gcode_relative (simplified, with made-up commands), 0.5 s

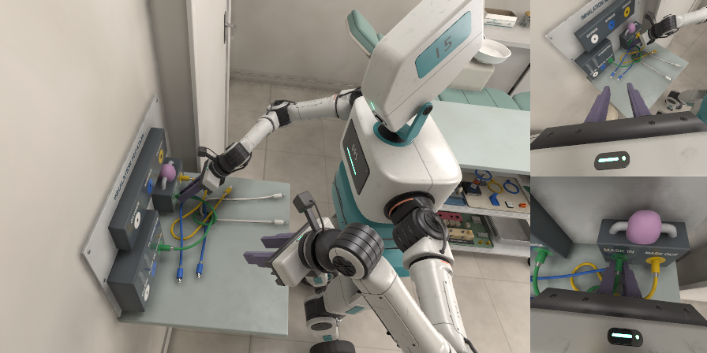R 623 -102 59, 67 3 -74, -12 -98 -14, 16. L 412 288 375, 44 -45 -77, -72 -70 0, 40. Base. Camera 482 648 996, -11 -66 -74, -99 6 10

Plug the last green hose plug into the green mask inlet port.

T1 G91 G1 X8.1 Y-2.2 Z0.6 A0.0 B-0.5 C-0.4 S0.5
